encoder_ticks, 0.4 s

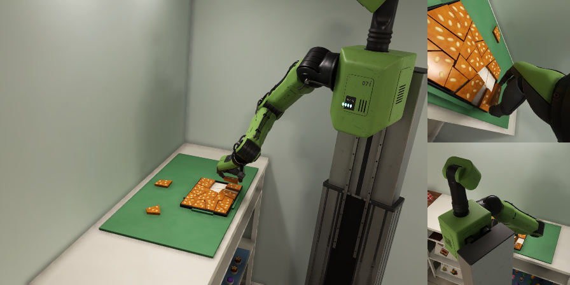R joints -40 42 123 -112 83, 115 -429 924, -57 -10 -81, 23 -97 -5, 38, tips 14 10 124, 15 82 126, 6 44 67, -10 42 60. Torso joints 854. Base. Camera 1276 425 1618, -72 -59 -36, -65 75 7
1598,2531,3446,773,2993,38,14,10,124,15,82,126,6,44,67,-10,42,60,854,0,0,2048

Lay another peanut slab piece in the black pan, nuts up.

1603,2524,3450,769,2991,23,14,15,124,15,78,126,6,44,67,-10,42,60,854,0,0,2048
